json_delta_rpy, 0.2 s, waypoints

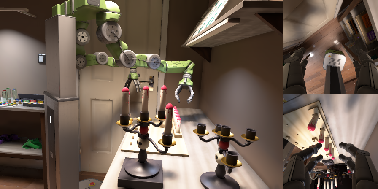R 539 -379 976, -45 -27 -85, 50 -86 0, 44, tips 19 -30 147, 18 30 147, -18 30 147, -18 -30 147. L 546 180 966, 0 0 -100, 17 -99 0, 126, tips 18 74 147, 18 -74 147, -18 -74 147, -18 74 147. Base. Camera -474 -1161 1217, 63 75 -17, 77 -64 4

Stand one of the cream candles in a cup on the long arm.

{"right": {"position": {"x": 5.7, "y": 73.4, "z": -22.9}, "rotation": {"roll": -3.7, "pitch": 6.3, "yaw": 26.1}, "thumb": {"thumb_x": 0.0, "thumb_y": -0.2, "thumb_z": 0.0}, "index": {"index_x": 0.0, "index_y": 0.3, "index_z": 0.0}, "middle": {"middle_x": 0.0, "middle_y": -0.1, "middle_z": 0.0}, "ring": {"ring_x": 0.0, "ring_y": -0.5, "ring_z": 0.0}}, "left": {"position": {"x": 0.7, "y": -0.1, "z": -0.2}, "rotation": {"roll": -0.3, "pitch": 0.1, "yaw": 0.0}}}
